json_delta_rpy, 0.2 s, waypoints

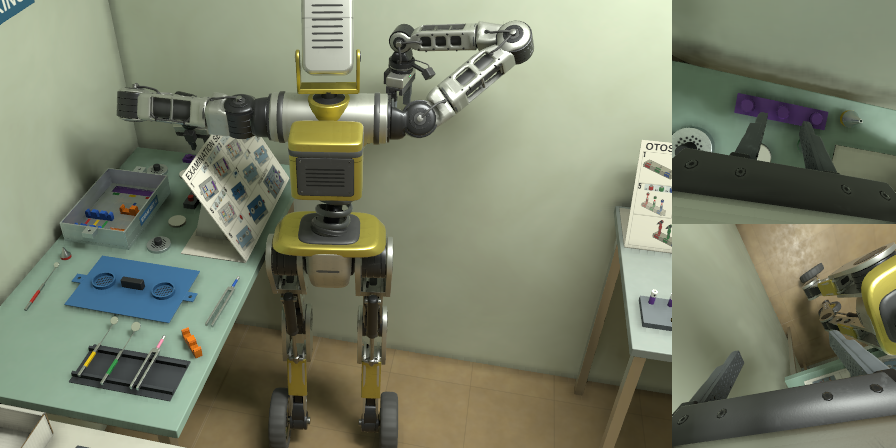R 249 -181 1134, 0 0 -100, -94 34 0, 110. L 431 445 890, 34 -6 -94, -18 -98 0, 42. Base. Camera -1548 -123 2105, 79 6 -61, 6 -100 -1

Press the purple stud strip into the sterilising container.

{"right": {"position": {"x": 0.1, "y": -0.1, "z": -0.2}}, "left": {"position": {"x": 7.0, "y": -0.7, "z": -21.0}, "rotation": {"roll": 0.0, "pitch": 0.0, "yaw": 0.5}}, "base": {"forward": -0.1, "left": 0.0, "turn_left": 0.0}}
